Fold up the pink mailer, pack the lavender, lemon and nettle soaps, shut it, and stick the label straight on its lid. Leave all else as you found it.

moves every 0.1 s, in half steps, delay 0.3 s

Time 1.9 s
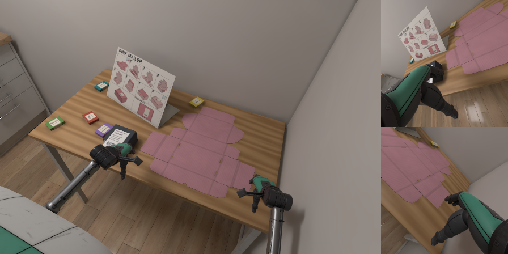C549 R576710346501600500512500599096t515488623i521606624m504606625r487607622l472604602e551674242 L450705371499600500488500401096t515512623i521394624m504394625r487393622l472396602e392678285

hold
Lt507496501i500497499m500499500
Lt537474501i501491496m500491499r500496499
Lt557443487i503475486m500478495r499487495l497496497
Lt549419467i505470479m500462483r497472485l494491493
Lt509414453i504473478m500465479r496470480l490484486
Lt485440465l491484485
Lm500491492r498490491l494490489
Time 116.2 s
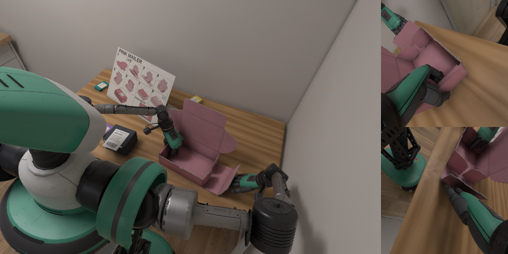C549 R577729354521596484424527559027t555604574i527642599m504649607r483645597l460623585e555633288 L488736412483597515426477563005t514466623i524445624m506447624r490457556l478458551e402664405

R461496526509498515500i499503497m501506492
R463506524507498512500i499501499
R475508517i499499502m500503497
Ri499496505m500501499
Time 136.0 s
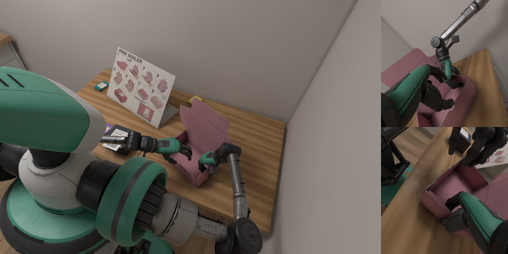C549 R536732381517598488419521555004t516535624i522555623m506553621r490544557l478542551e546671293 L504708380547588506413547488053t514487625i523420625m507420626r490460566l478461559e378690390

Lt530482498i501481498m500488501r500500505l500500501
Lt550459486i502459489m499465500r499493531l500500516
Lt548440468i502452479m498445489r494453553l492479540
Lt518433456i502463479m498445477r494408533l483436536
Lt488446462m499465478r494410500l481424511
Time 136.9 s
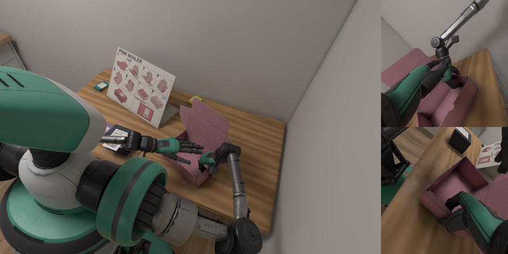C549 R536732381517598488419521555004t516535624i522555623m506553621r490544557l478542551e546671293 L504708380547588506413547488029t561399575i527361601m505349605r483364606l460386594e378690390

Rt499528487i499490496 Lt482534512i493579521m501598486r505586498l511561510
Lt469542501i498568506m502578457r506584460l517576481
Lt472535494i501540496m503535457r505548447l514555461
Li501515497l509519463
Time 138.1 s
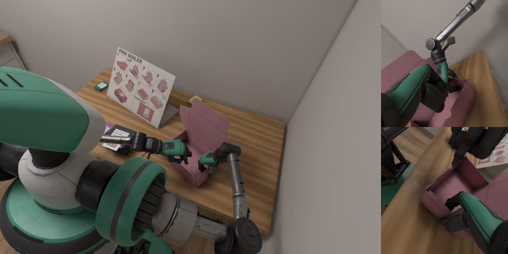C549 R536732381517598488419521555004t516535624i522555623m506553621r490544557l478542551e546671294 L513711377547588501412547497000t522456581i517454624m506456574r490460566l477462560e387688392

L527526479i500498501
L511520491
L502516498
Rt498528488 L500512502
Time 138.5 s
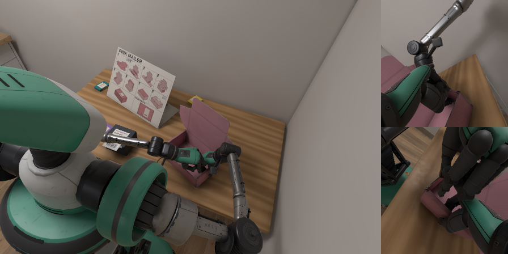C549 R536732381517598488419521555004t516535624i522555623m506553621r490544557l478542551e546671293 L524717371546589497412547505000t521456580i518455624m506456574r490460566l477462560e398685391

L498510502i499499500
hold
hold
Li499498501
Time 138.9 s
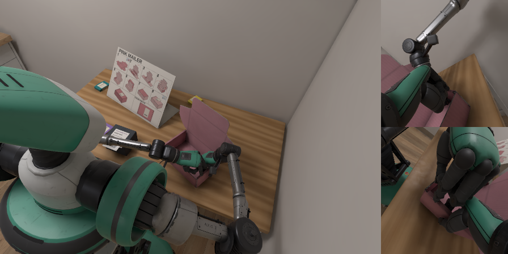C549 R536732381517598488419521555004t516535624i522555623m506553621r490544557l478542551e546671294 L525718371547588497412547505000t521456580i517452625m506456574r490460566l477462560e398686390

hold
Rt497523491i500494498m500495497l501500499 L498510504i500499500
Rt496518493i501496499m500497498 L498514506
Rt496516494i501498499m500498499 L498520508i500501500
Rt495513496i500498500m499499500 L496524508i500503499
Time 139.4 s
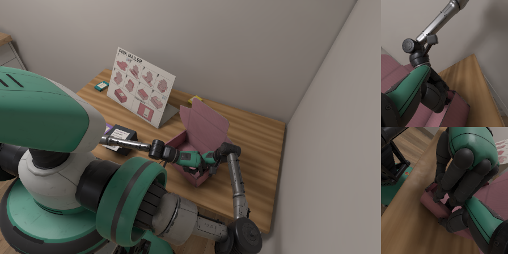C549 R536732381517598488419521555004t516535624i522555623m506553621r490544557l478542551e546671294 L524719371547588497412547505000t521456580i517451625m506456574r490460566l477462560e398686390

Rt495512496 L493528510i500504499
Rt496511496m499500500 L493532512i500502499
Rt496510496i500498499m500501500 L493538514i501506498
Rt497510497 L493542516i501506498
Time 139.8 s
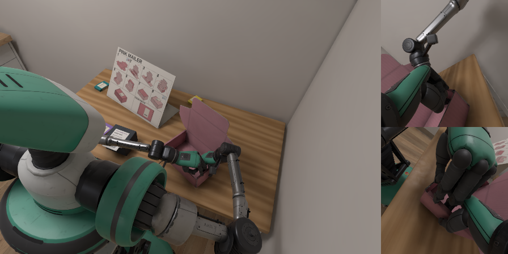C549 R536732381517598488419521555005t515534624i523556624m506553621r490544557l478542550e546671294 L524719371548587496413548505000t521456580i517449626m506456574r490460566l477462560e397687390

Rt497509497 L493544518
Rm501502502 Li501508498
Ri500498500
Li501510497
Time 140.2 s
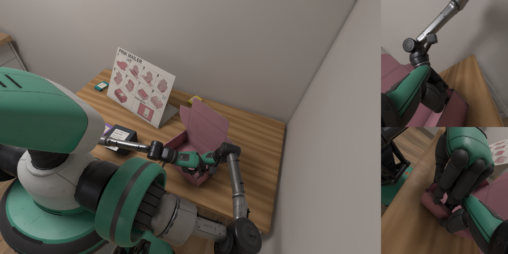C549 R536732381517598488419521555006t514534624i523556624m505554621r489544556l478542550e546671294 L524720371550587496414550506000t521456580i516446626m506456574r490460566l477462560e396687390

Rt498508498m500501500
Rm500499500 Li501512496
Rt498506499i499496499m500500501 Li502513496l500499500
Rt498505499m500501501 Li502513496
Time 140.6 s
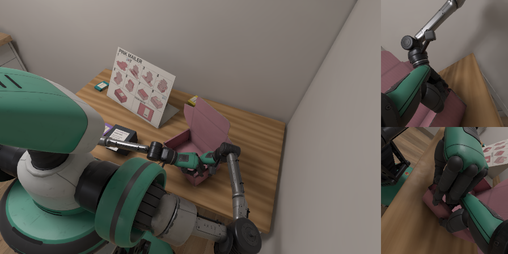C549 R536732381517598488419521555007t515535624i524559625m506556623r490543556l478542550e546671294 L523723371548587496413548506000t521456580i516445627m506456574r490460566l477462560e396687390

Rt498504499i499497499l500500501 Li502514495
Rt499503499r500499501 Li502515495
Ri500497499m500501500l500499502 Lt499500500i503518493l501500500
Rr500499502 Li503519493
Rt499502499m500501500r500499502l501499502
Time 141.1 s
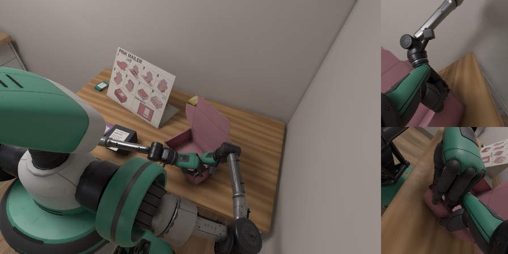C549 R536732381517598488419520555008t515535624i523559625m506557624r490543556l478542551e546671294 L523723371548588497413548506000t521456580i516446626m506456574r490460566l478461560e396688390

Lt500501501i501516493
Li498513494l499500500
Ri499496499r500499501l500500501 Lr500499500
Lt501501501i500511495
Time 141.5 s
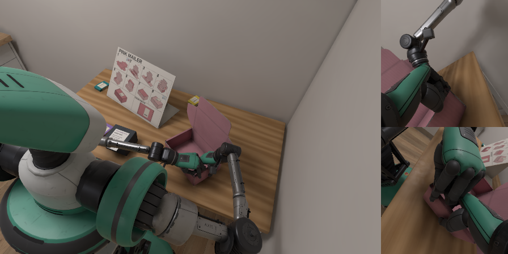C549 R536732381516598488419520555009t516535624i524561625m506558624r490542559l478541553e546671294 L523723372548588497412548506000t520455580i522454624m506456574r490460566l479461559e397688389

hold
Rl501500501 Lt501501501
Rt500501500 L495512510i502509496l500499501
L498508506500500502500
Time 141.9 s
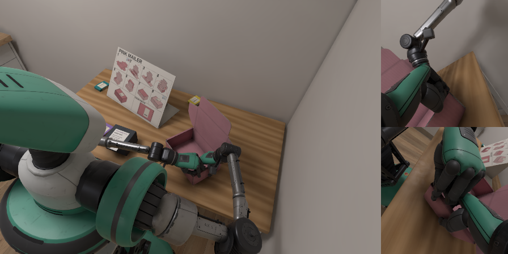C549 R536732381516598488419520555009t516536624i524562626m506558624r490541560l478540554e546671294 L523723371548588497412548506000t520456580i518455624m506456574r490459566l478461559e397688389

L498502504t502501501i500508496
L500496498498500500500i498506497r501500500e500494506
L500482498r501501500
L498462500t501501501i500505498
L489450509500502500500l500501500
L477452525500506500500t499499500r499500500
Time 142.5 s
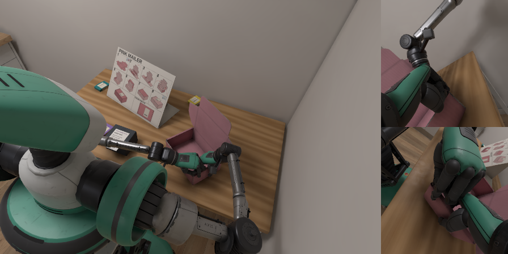C549 R536732381516598488419520555009t516536624i524562626m506558624r490541560l479540555e546671294 L523722371547588497412548505000t521456581i518456623m506456574r490459566l478461560e397687390

L464464538500512500500i499496501
L449476553500518502500i499495502
L443480559500520502500i499495502
L447482555500518502500i500498501e466384564
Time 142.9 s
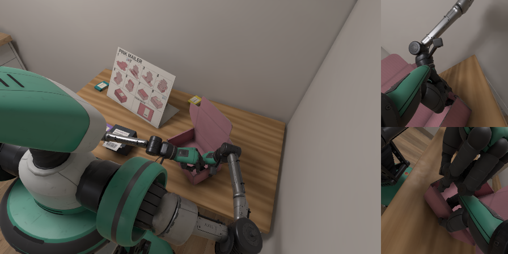C549 R536732381517598489419520555010t516534624i524560625m506558624r490541560l479540555e546671293 L520713374548588496413548508000t522457581i518458623m506456574r490460566l478461560e393680398

L460488542498512502500i500499500e482398545
L481494523i500499500e493440522
hold
L500500498i500501500
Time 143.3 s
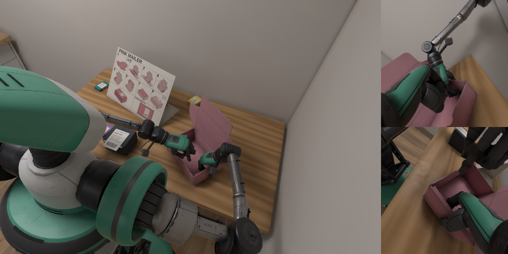C549 R536732381517598489419521555010t516534624i523560625m506558624r490541560l479540555e546671293 L509709386546588490414547519000t521456581i517453624m506456574r490460566l478461560e385659411

hold
Rt500508498i499491497m500498499r500500501 Li500501500
Rt501518494i498486495m500493497r500501500 Li500499500
Rt503529487i497481492m499488494r500501498l500500499
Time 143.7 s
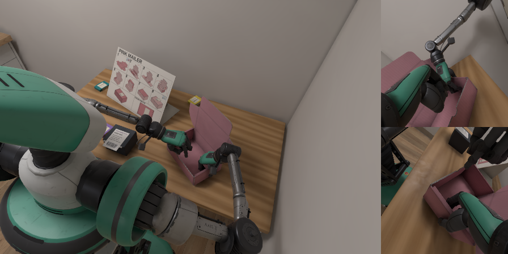C549 R536732381517598489419520555010t516534624i523560625m506558624r490541560l479540555e546671293 L508708388546588489414547519000t521456581i517453624m506456574r490460566l478461560e385656411

Rl500500498
R500500496t502529487i496481492r500501497 L502500494500498500500
R505500490500498500500l500501498 L507500482500494500500
R509500486500496500500i496481491r500501498 L512500473500490500500i500498501
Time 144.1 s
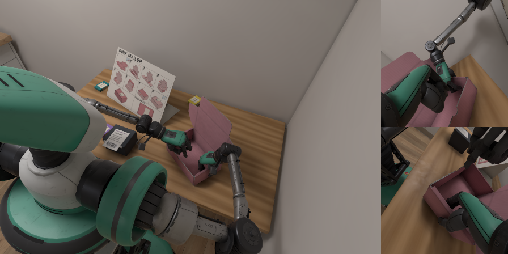C549 R536732381517598489419520555005t517536624i524558625m506553622r490542559l479540554e546671293 L508708388546588489414547519000t521456581i518454624m506456574r490460566l478461560e385656411

R509500484 L514500471500488500500
R509500484498496500500 L514500473502486498500
R509500484 L512498473502486498500i499499500
R509500484500496500500 L512498473500488500500
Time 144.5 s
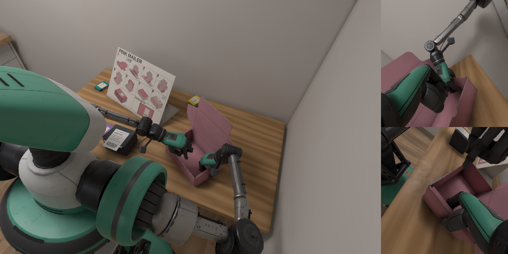C549 R537732379517598489418520554004t516536624i523558625m505553622r490543557l478541552e546669291 L509709384546588491413547515000t521456581i518454624m506456574r490460566l478461560e385667407

R509500484 L512500471500488500500
R509500488 L511500477500490500500
R504500494500498500500 L507500488
hold
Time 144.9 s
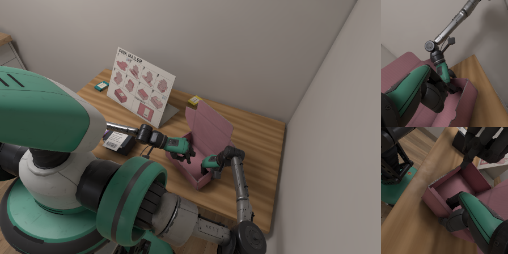C549 R539732376517598489417520552004t516536624i523557625m505553622r490543556l478541552e547667289 L512709378546588495412547507000t521456581i517454624m506456574r490460566l478461560e387678400

hold
Rt502529487i497481491m500493497l500500499
hold
hold
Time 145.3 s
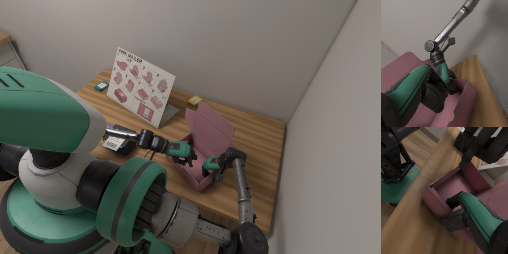C549 R540732375517598490417520551004t516536624i523557624m505553622r490543556l478541552e547667289 L513709375546588497412547504000t521456581i518454624m506456574r490460566l478461560e388680398

R498500498
hold
R498500498
hold
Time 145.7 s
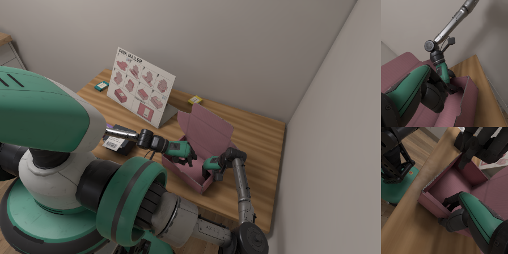C549 R540732375518598490417520551004t516534624i529554624m506552622r490544556l478541551e547667288 L513709375546588497412547505000t521456581i518454624m506456574r490460566l478461560e388680398

hold
Rt502531486i491483491m500495498 L521506483500494500500
Rt501525490i491486493m500498499 L540512466500488500500
Rt501519493i494488495m500500501 L550516457500486498500
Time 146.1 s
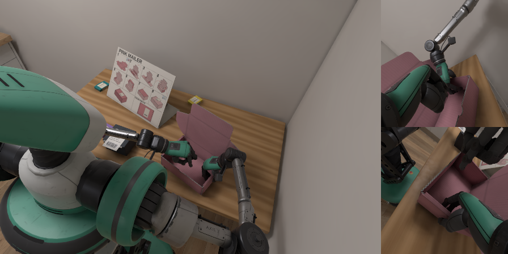C549 R540732375518598490417521551004t516534624i529554624m506552622r490544556l478541551e547666288 L513709376546588497412547505000t521456581i518454624m506456574r490460566l478461560e388680398

R502500500500500500500t501515495i499492497m500501501 L550518457500486498500
Rt500513496i500494498m501502501 L548522461500490500500
R500500500t500511497i499495498 L544524464500494500500
Rt500509497i500496498 L527516477
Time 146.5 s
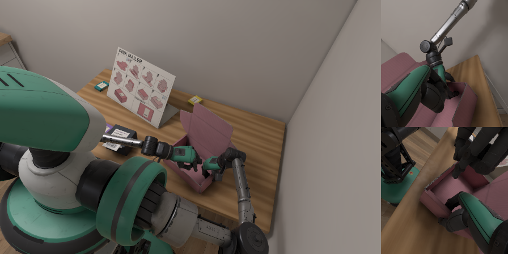C549 R540732375517598489417520551005t516535624i522555624m506553623r490544556l478541551e547666288 L522712369547588501412547498000t521456581i518454624m506456574r490460566l478461560e397689388

Rt500509498i500496499
Rt500508498m499500500
Rm499501500
Rt500507498
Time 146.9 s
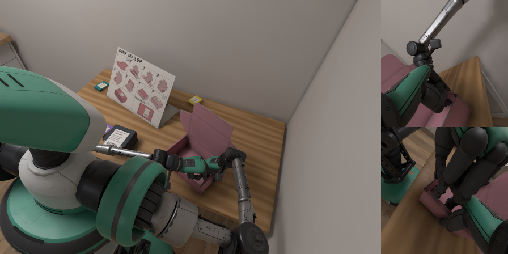C549 R540732375518598489417521551006t516534624i523556624m507555624r490544556l478541551e547666289 L529716363547588502412547494000t521456581i518454624m506456574r490460566l478461560e403691382

Ri500497499
Rl501500501 L500504504502504500500
L497510510502514500500
Rr500499500 L495514514500516500500
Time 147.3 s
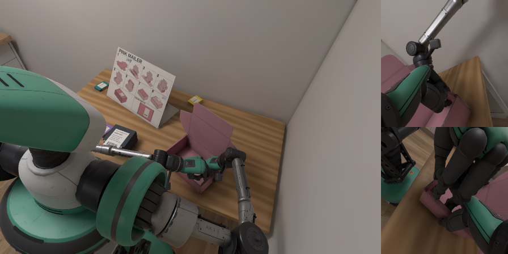C549 R540732375518598489417521551007t516534625i523556625m506556624r490544556l478541551e547666289 L529716363547588502412547494000t521456581i518454624m506456574r490460566l478461560e403691382

L495514510
L496514504
L496514500
L494518500i500498501
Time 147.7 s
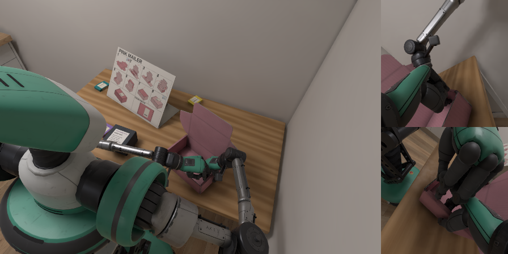C549 R540732375518598489417521551007t516533625i523556624m506556624r490543557l478541551e547666288 L528718365547588499412547502000t521456581i518454624m506456574r490460566l478461560e402688386

L494522502i500498501
L496522502
Li500502499
hold
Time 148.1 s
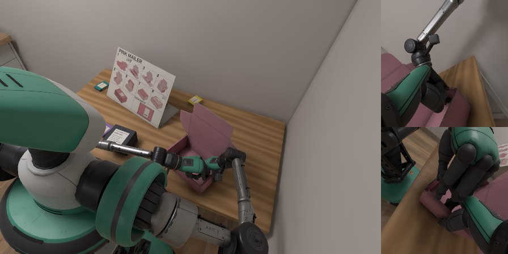C549 R540732375518598489417521551007t516533625i523556624m506556624r490543557l478541551e547666289 L527719365548588499413548502000t521456581i517450625m506456574r490460566l478461560e401689386

hold
hold
L500522504
Li501505499
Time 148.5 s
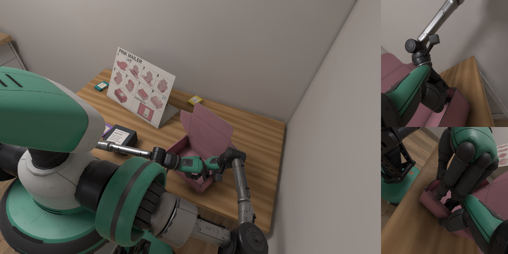C549 R540732374518598489417521551008t516533625i523556624m506556624r490543557l478541551e547666288 L527719364549587499413549502000t521456581i517448625m506456574r490460566l478461560e401689386

Rt500512496i499494497m500498499
Rt500513496
Ri499493497m500497499 Li501506498
Rr500500499 Li501507498
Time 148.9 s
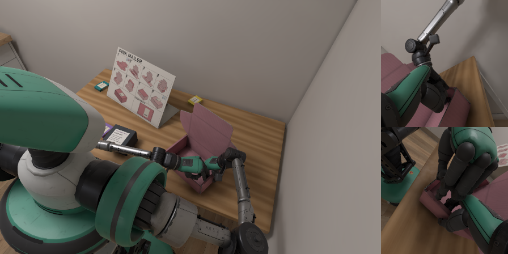C549 R540732374518598489417521551007t516533625i523556624m506556624r490543557l478541551e547667288 L527719365549587499413549502000t521456581i517449626m506456574r490460566l478461560e401689386

Rl500500499 L498524502i501508497
Rt500513496i498493498 L496530502i501508497
L494532502i501508497
L490536501i501508497
L490540501i502509497
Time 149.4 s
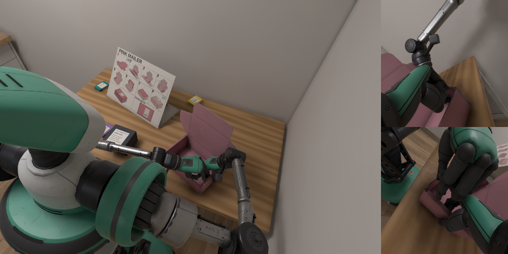C549 R540732375518598489417521551006t516534625i524555624m506553623r490543557l478541551e547667289 L527719365549587499413549502000t521456581i517450625m506456574r490460566l478461560e400689386

L488542501
L490542501i502512496
hold
hold
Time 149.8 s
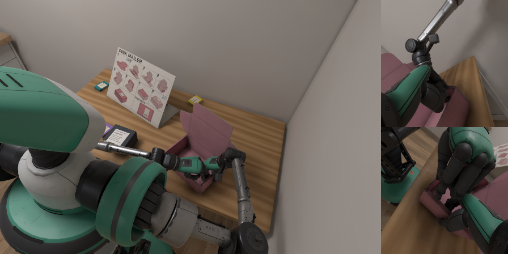C549 R540732374518598489417521551006t516534625i523556625m506553623r490543557l478541551e547667289 L526720365550587499414550502000t521456581i517447626m506456574r490460566l478461560e399690386

Li503516495
Rt500512497m501500500 Li503517494
Rt500505499i500497499m501500500 Li503518494
Rt500499500i500501500m500501500r500500501 L498540502
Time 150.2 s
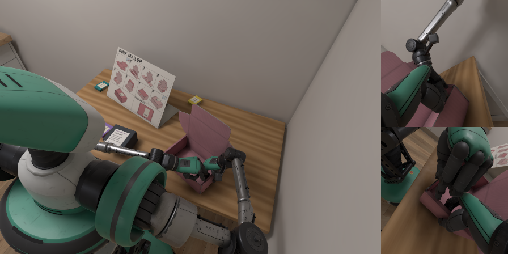C549 R540732374518598489417521551006t516534625i523555625m506553623r490543557l478541551e547667289 L525720364551586499414551502000t521456581i516444627m506456574r490460566l478461560e398691385

Rr500500501
Rt500499500i500502500m499502500r500501500 Li503520493
Rt500499499i500503500m500503500r500500499 Li504521493
Rt500496499i500505500m500506500r500499500 Li504522492
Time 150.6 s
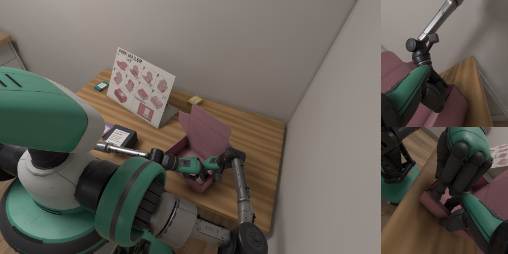C549 R540732374518598489417521551009t516531625i523556625m506554623r490543557l478541551e547667288 L525720364551586499414551502000t521456581i516444627m506456574r490460566l478461560e398691385

Rt500491499i500511500m500512501r500499502l500499503 Li504522491
Rt500487500i501515501m500517502r500497505l501497504 L496540502i504523491
Rt500485500i501518501m500519502r500496506l501498506 Li505524490
Rt500485500i501517500m500518501r500498504l500499503 Li504525489
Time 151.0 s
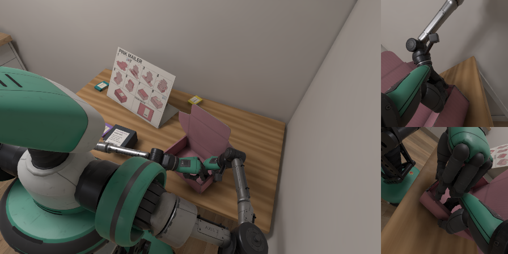C549 R540732375518598489417521551020t515527624i523563625m506561623r490543557l478541551e547666288 L526720365551586498414551502000t521456581i516445626m506456574r490460566l478461560e398691385

Rr500500502l500500502 Li505526489
Rt500495500r500500503l500500502 Li505527488
Li506530486
Rr500500502l501500502 Li506528487
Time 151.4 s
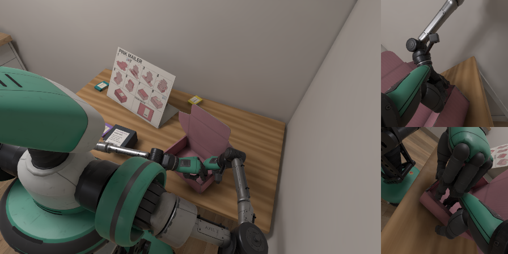C549 R540732374518598489417521551059t515509624i524584625m506583625r490540563l478539556e547666288 L525720365551586498414551502000t521456581i516445626m506456574r490460566l478461560e398691385

Rr500501501 Li506529486
Rl500500501 Li506529486
Li506530485
Li506531485
R502498500 L498534500i507531484
R502496500 L502522500i507532484
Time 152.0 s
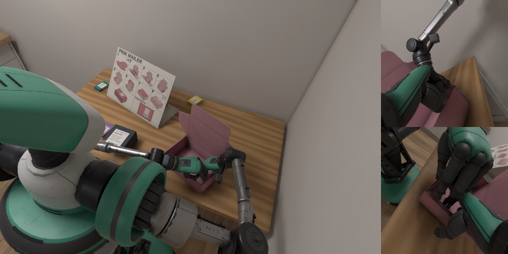C549 R540732374518598489417521551062t515508624i524585625m506585625r490540566l478539559e547666288 L526720365551586498414551502000t521456581i516447626m506456574r490460566l478461560e398690385

R502494500 L506512500i507531483
R500494500 L506504498i507530483
R500492502500502500500 L504492500i505521487
R500488502498506500500 L502476502t500499500i504518487e509484515
R498478500496516496500 L489456509i500498501e497478526
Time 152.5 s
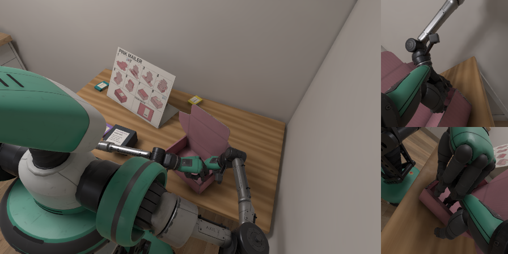C549 R540731374518598489417521551062t515508624i524585625m506585625r490541566l478539559e548666288 L527718364549587498413549502000t521456581i519462621m506456574r490460566l478461560e401689386

R496466500496528494500 L471458520i498492504
R498452498502526502500 L444464539i498491505
R502442496511516515500 L423474554i499493504
R504442494517508519500 L425484552i499494503
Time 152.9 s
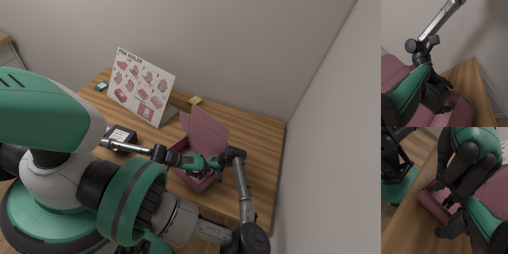C549 R540727374518597486422523558062t515508624i524585625m506585625r490540566l478539559e549663287 L526713366547588499412547502000t521457581i520466618m506456574r490460566l478461560e399686390

R504450494517504519500e515408479 L442488539
R500456496517498521500e518364503 L456490532i499497501
R504468498511500515500e513372519 L471494524i499497501
R508484500e503434512 L485498511
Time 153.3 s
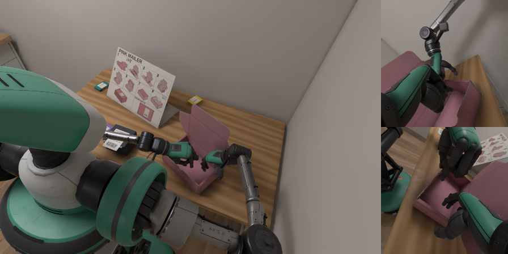C549 R539716374508599493427511568062t515508624i524585625m506585625r490540566l478539559e552647281 L512708376547588499412547501000t521456580i518455623m506456574r490460566l478461560e384682398

Re500486502 L496500502
R502500498502500500500
hold
hold
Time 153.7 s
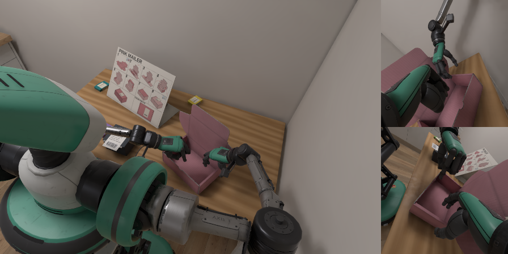C549 R539710374500600500426500568062t515508624i524585625m506585625r490540566l478539559e553630283 L506706380547588499412547501000t521456580i517452625m506456574r490460566l478461560e380680399

R498500500
Lt500500503i500496501m500500501
Lt499503520i499481504m500499513r500501506l500500501
Lt496522539i499462504m499489534r499496530l501503516
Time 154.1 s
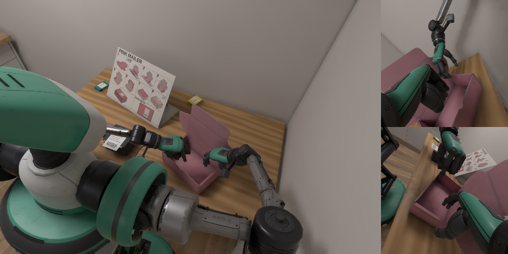C549 R540710374500600500426500568062t515508624i524585625m506585625r490540566l478539559e553630283 L506706380547588499412547501000t521456580i517452625m506456574r490460566l478461560e380680400

Lt495545539i503455501m498459546r498474550l499487540
Lt496548522i504462496m499446534r498437545l495453545
Lt498535503i504477495m500456514r499438523l494438525
Lt499517497m500478501r499466504l496450500
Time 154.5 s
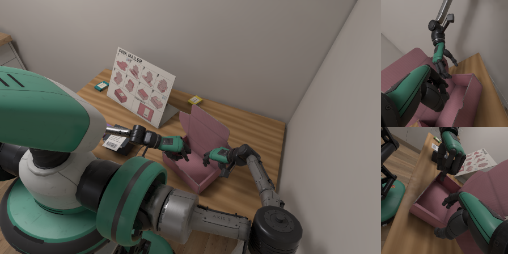C549 R540710374500600500426500568062t515508624i524585625m506585625r490540566l478539559e553630283 L506706380547588499412547501013t519467612i516426629m505451601r489461587l478465571e380680400

Li501493498m500488500r500487498l499476492
Lr500495499
Ll499495497
hold
